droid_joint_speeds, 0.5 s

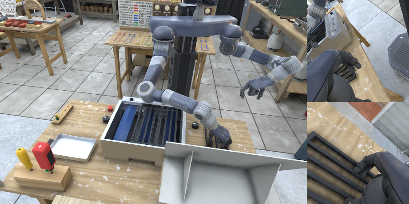R joints 24 63 -76 69 79 -60 -34, 556 -14 15, 1 0 -100, 34 94 0, 52, tips 15 13 125, 24 80 125, 6 80 125, -10 40 61, -21 40 55. L joints 59 77 -68 92 115 -102 -70, 399 219 172, 0 0 -100, 34 94 0, 66, tips 15 -6 125, 24 -87 126, 6 -87 125, -10 -40 66, -21 -39 60. Torso joints 518. Base. Camera 1122 -487 761, -77 18 -61, 19 98 4

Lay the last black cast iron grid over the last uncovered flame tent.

[0.02, 0.17, 0.04, 0.12, 0.08, -0.12, 0.14, 0.62, 0.000, 0.000, -0.002, 0.000, 0.000, 0.000, 0.000, 0.000, 0.000, 0.000, 0.002, -0.007, -0.002, 0.002, -0.005, 0.01, 0.00, 0.01, 0.02, 0.00, 0.00, 0.01, 0.31, 0.000, 0.000, 0.000, 0.000, 0.000, 0.000, 0.000, 0.000, 0.000, 0.000, 0.000, 0.000, 0.000, 0.000, 0.000, 0.000, 0.000, 0.000, 0.000]
